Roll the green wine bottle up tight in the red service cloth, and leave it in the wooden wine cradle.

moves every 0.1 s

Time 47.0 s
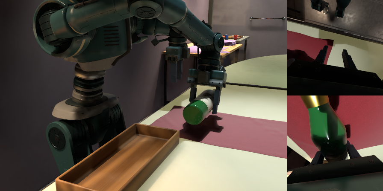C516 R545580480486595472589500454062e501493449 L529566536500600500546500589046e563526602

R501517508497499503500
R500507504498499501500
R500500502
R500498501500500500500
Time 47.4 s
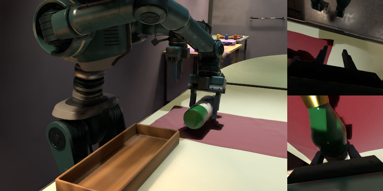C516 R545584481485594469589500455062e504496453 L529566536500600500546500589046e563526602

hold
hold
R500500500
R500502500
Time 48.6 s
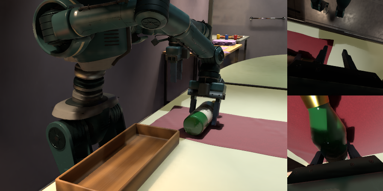C516 R545589481484594470589500455062e505500453 L529566536500600500546500589046e563526602

R500502501
R500502501
hold
R500498500500500500500
hold
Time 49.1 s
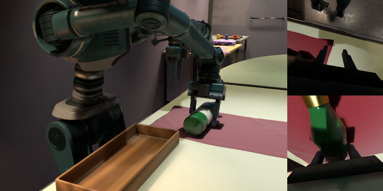C516 R545589481484594469589500455062e505500454 L529566536500600500546500589046e563526602

hold
hold
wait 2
R499500499500500500516
hold
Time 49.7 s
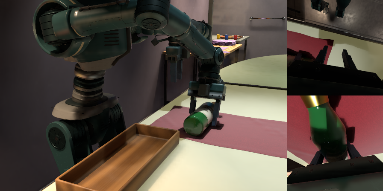C516 R545589481484594469589500455068e505500454 L529566536500600500546500589046e563526602

R499500500
hold
hold
hold
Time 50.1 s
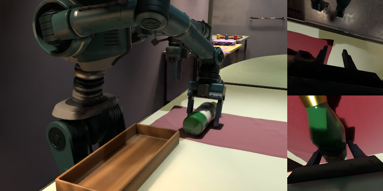C516 R545589481484594469589500455078e505500454 L529566536500600500546500589046e563526602

R501496502500500500503
R502489504
R502477507501499500505
R501463511501496500500
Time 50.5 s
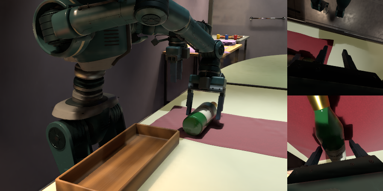C516 R545582483485594470590500456086e505497454 L529566536500600500546500589046e563526602

R495462510503488501493
R482476503506475502500
R472490495507467503491
R468498493508465503500
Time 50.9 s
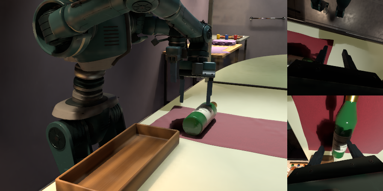C516 R537573484493596474600505493072e499489447 L529566536500600500546500589046e563526602

R468501493508464503492
R467501493508464503500e473497468
R467501493508465503493e471498469 L499502497
R467502493508465503500e470502470 L498507492e502495492
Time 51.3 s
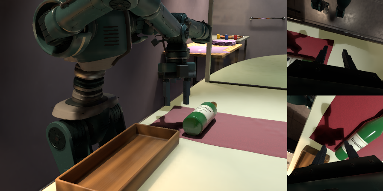C516 R523573481501599485588506546056e487488433 L529566535500600500546500589046e564526602

R466504493508464504492e469506471 L496515484e503496484
R465508494508464504500e469510473 L494523474e502507473
R468515498507469503500e476514479 L492531474e500516472
R475525502505478502500e490517488 L495535482
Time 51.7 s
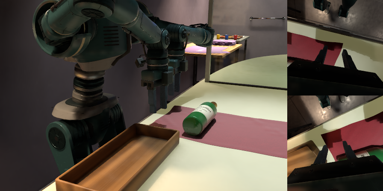C516 R508578479501600497556501583048e474492421 L526578525500600501546500589046e564529592

R482529505503486502500e500517494 L498533491
R488525506502492501500e504515498 L500526498
R493517504501495500497e504510500 L500517500
R496508502
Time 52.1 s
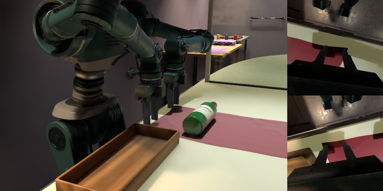C516 R504587481501600500545500589045e475498420 L526587524500600500546500589046e563534591

L500501500
hold
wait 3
R501503499 L501503500
R503509498 L504509498
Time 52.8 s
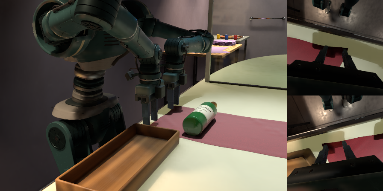C516 R504588481501600500546500589045e476499420 L526588524500600500546500589046e563535591

R503513498500500501500 L505513497
R502512499 L503513498
R501511499 L501512500
R501508499 L501509500
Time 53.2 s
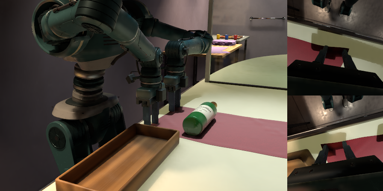C516 R504590481500600500546500589045e477500420 L527590523501600500546500589046e563536591

R501506499 L501506500
R501504499 L501505500
R501503500 L501503500
hold
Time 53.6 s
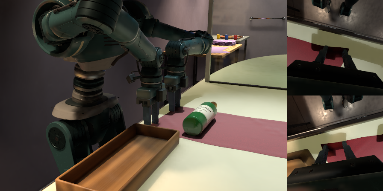C516 R504590481500600500546500589045e476500420 L527590523500600500546500589046e563536591

R501502500500500500492 L501503499500500500490
R501502500
R501502501500500500490 L500502498500500500490
R501502502500500500490 L499503498500500500490
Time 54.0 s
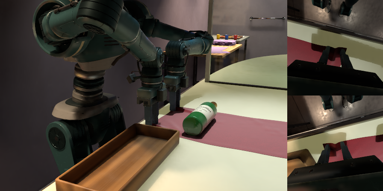C516 R505590481500600500546500589030e477500421 L527590523500600500546500589031e563536590

R501503502500500500490 L499503498500500500490
R501503502500500500490 L499503499500500500490
R501503501500500500490 L499503499500500500490
R501503501 L499503498
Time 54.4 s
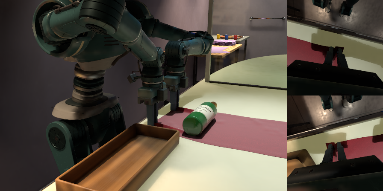C516 R505590482500600500545500589011e478501421 L527590522500600499546500589013e563536589

R500503501500501500494 L499503499501500500494
R500503501500501500494 L499504499501500500494
L500504500501499500500
R499503499 L501503501
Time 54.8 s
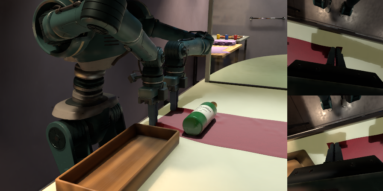C516 R506590483501600500546499589003e478501421 L526590521500600500546500589005e563536588

hold
hold
R502494497 L504495500
R506484496 L507484497
